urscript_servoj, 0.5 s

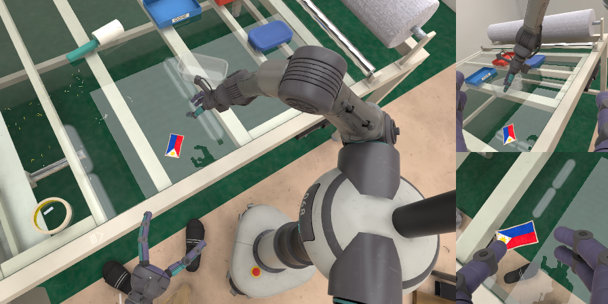R joints 138 -11 -21 116 126 -30 -22, 417 -231 161, 66 3 -75, -11 -99 -13, 31, tips 0 -23 96, 8 20 97, -8 20 97. L joints 131 43 36 86 32 -76 -36, 349 102 343, -18 -98 -7, -93 19 -32, 83, tips 0 50 96, 8 -49 97, -8 -49 97. Torso joints 303. Camera 292 144 813, 1 -39 -92, -97 -22 8
servoj([2.4092, -0.1871, -0.3649, 2.0230, 2.2009, -0.5224, -0.3890]) # right
rq_move(159) # right
set_thumb([0.000, -0.023, 0.096]) # right
set_index([0.008, 0.020, 0.097]) # right
set_middle([-0.008, 0.020, 0.097]) # right
servoj([2.2840, 0.7453, 0.6276, 1.4925, 0.5665, -1.3342, -0.6342]) # left
rq_move(0) # left
set_thumb([0.000, 0.050, 0.096]) # left
set_index([0.008, -0.049, 0.097]) # left
set_middle([-0.008, -0.049, 0.097]) # left
set_torso([0.303])

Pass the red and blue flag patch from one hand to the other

servoj([2.0601, -0.0527, -0.0039, 1.4510, 2.0991, 0.2037, -0.2421]) # right
rq_move(142) # right
set_thumb([0.000, -0.024, 0.096]) # right
set_index([0.008, 0.023, 0.097]) # right
set_middle([-0.008, 0.023, 0.097]) # right
servoj([2.2867, 0.7457, 0.6277, 1.4915, 0.5668, -1.3357, -0.6312]) # left
set_torso([0.302])
